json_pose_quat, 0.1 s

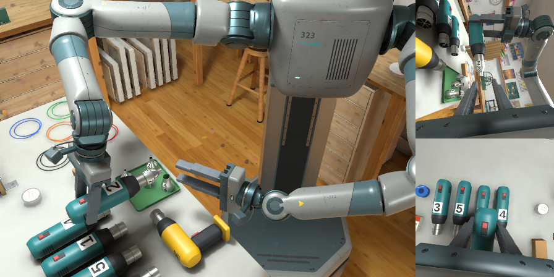R 521 -588 947, 17 -20 -96, -76 -65 0, 55. L 394 -371 959, -38 -93 0, -1 1 100, 40. Camera 1108 -246 1724, -74 -6 -67, -7 100 -1
{"right": {"position": [0.521, -0.588, 0.947], "rotation": [0.055, 0.900, -0.415, 0.121], "gripper": 0.055}, "left": {"position": [0.394, -0.371, 0.959], "rotation": [0.695, 0.693, -0.140, -0.131], "gripper": 0.040}}

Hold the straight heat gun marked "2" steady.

{"right": {"position": [0.506, -0.636, 0.943], "rotation": [0.055, 0.904, -0.407, 0.117], "gripper": 0.045}, "left": {"position": [0.411, -0.325, 0.979], "rotation": [0.695, 0.693, -0.141, -0.132]}}
